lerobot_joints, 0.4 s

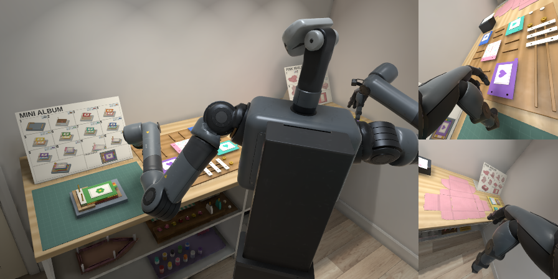R joints 27 79 -12 130 64 -82 50, 538 -282 338, 0 0 -100, 100 0 0, 96, tips 17 -13 122, 29 106 123, 6 107 125, -18 107 121. L joints -39 25 38 124 60 -69 -26, 277 535 74, -1 0 -100, -100 2 1, 37, tips 17 -9 114, 27 -83 116, 6 -43 75, -13 -40 66. Torso joints 720. Base. Camera -700 115 847, 84 15 -52, 21 -97 7
{"right_j1.pos": 26.9, "right_j2.pos": 79.4, "right_j3.pos": -12.0, "right_j4.pos": 129.8, "right_j5.pos": 64.4, "right_j6.pos": -81.6, "right_j7.pos": 49.7, "right_grip.pos": 100, "right_thumb_x.pos": 16.8, "right_thumb_y.pos": -12.7, "right_thumb_z.pos": 121.9, "right_index_x.pos": 29.1, "right_index_y.pos": 106.0, "right_index_z.pos": 123.5, "right_middle_x.pos": 5.6, "right_middle_y.pos": 107.0, "right_middle_z.pos": 124.6, "right_ring_x.pos": -18.0, "right_ring_y.pos": 106.8, "right_ring_z.pos": 121.1, "left_j1.pos": -39.5, "left_j2.pos": 24.8, "left_j3.pos": 38.3, "left_j4.pos": 124.4, "left_j5.pos": 59.9, "left_j6.pos": -68.6, "left_j7.pos": -26.2, "left_grip.pos": 39, "left_thumb_x.pos": 17.2, "left_thumb_y.pos": -9.5, "left_thumb_z.pos": 114.4, "left_index_x.pos": 27.1, "left_index_y.pos": -83.1, "left_index_z.pos": 116.1, "left_middle_x.pos": 5.6, "left_middle_y.pos": -43.5, "left_middle_z.pos": 75.2, "left_ring_x.pos": -13.1, "left_ring_y.pos": -40.2, "left_ring_z.pos": 66.4, "t1.pos": 720.4, "forward.pos": 0.0, "left.pos": 0.0, "turn_left.pos": 0.0}

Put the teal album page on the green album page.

{"right_j1.pos": 27.0, "right_j2.pos": 79.4, "right_j3.pos": -12.0, "right_j4.pos": 129.8, "right_j5.pos": 64.5, "right_j6.pos": -81.6, "right_j7.pos": 49.7, "right_grip.pos": 100, "right_thumb_x.pos": 16.8, "right_thumb_y.pos": -12.7, "right_thumb_z.pos": 121.9, "right_index_x.pos": 29.1, "right_index_y.pos": 105.9, "right_index_z.pos": 123.5, "right_middle_x.pos": 5.6, "right_middle_y.pos": 107.0, "right_middle_z.pos": 124.6, "right_ring_x.pos": -18.0, "right_ring_y.pos": 106.8, "right_ring_z.pos": 121.1, "left_j1.pos": -30.5, "left_j2.pos": 17.8, "left_j3.pos": 22.3, "left_j4.pos": 129.4, "left_j5.pos": 29.8, "left_j6.pos": -68.7, "left_j7.pos": -1.3, "left_grip.pos": 39, "left_thumb_x.pos": 17.4, "left_thumb_y.pos": -9.5, "left_thumb_z.pos": 113.8, "left_index_x.pos": 27.0, "left_index_y.pos": -83.0, "left_index_z.pos": 116.2, "left_middle_x.pos": 5.6, "left_middle_y.pos": -43.5, "left_middle_z.pos": 75.3, "left_ring_x.pos": -13.2, "left_ring_y.pos": -40.2, "left_ring_z.pos": 66.5, "t1.pos": 719.6, "forward.pos": 0.0, "left.pos": 0.0, "turn_left.pos": 0.0}
